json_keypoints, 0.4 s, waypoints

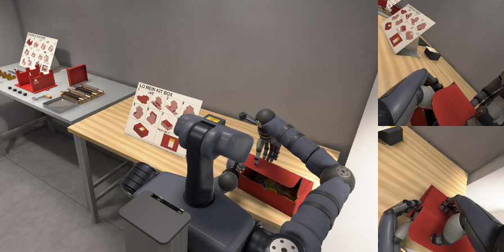R 555 39 979, -24 2 -97, 97 -8 -24, 66, tips 15 6 124, 21 87 125, 4 87 125, -13 87 122, -27 89 109. L 574 102 920, 87 -37 -33, -39 -92 0, 0, tips 16 -40 124, 19 -54 126, 4 -54 127, -12 -51 120, -25 -53 109. Base. Camera -426 -312 1696, 70 51 -50, 60 -80 2
{"right": {"points": [583.5, 36.5, 1095.3, 513.5, 42.0, 988.9, 597.0, 35.3, 968.5], "thumb": [14.8, 5.9, 124.4], "index": [21.1, 87.0, 125.3], "middle": [3.9, 87.0, 124.7], "ring": [-12.8, 87.3, 122.1], "little": [-27.1, 88.5, 109.4]}, "left": {"points": [469.7, 145.9, 959.0, 570.5, 92.9, 919.7, 578.2, 111.3, 919.7], "thumb": [16.1, -40.1, 123.5], "index": [18.6, -54.0, 125.8], "middle": [4.3, -53.9, 126.8], "ring": [-11.9, -51.5, 120.2], "little": [-25.2, -53.5, 109.0]}, "base": [0.0, 0.0, 0.000]}

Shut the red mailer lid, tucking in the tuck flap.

{"right": {"points": [584.1, 36.7, 1092.1, 513.0, 42.3, 986.3, 596.4, 35.7, 965.1], "thumb": [15.4, 6.7, 124.3], "index": [21.1, 87.2, 125.3], "middle": [4.0, 87.6, 125.2], "ring": [-12.8, 86.7, 122.0], "little": [-27.4, 88.7, 109.5]}, "left": {"points": [469.1, 145.8, 960.6, 567.8, 88.8, 920.9, 578.4, 113.4, 920.8], "thumb": [16.4, -35.5, 124.0], "index": [17.7, -58.6, 126.0], "middle": [4.3, -58.3, 126.9], "ring": [-12.0, -56.5, 120.4], "little": [-24.9, -58.4, 108.8]}}
